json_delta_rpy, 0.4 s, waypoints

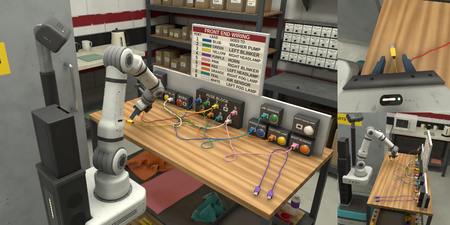R 408 266 56, -17 58 -80, 96 28 0, 48. Base. Camera -522 -926 748, 64 65 -41, 71 -70 0

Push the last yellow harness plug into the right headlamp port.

{"arm": {"position": {"x": -10.2, "y": 25.7, "z": -34.6}, "rotation": {"roll": 0.0, "pitch": 0.0, "yaw": 4.8}, "grip": 0.23}, "base": {"forward": 0.1, "left": 0.0, "turn_left": 0.0}}
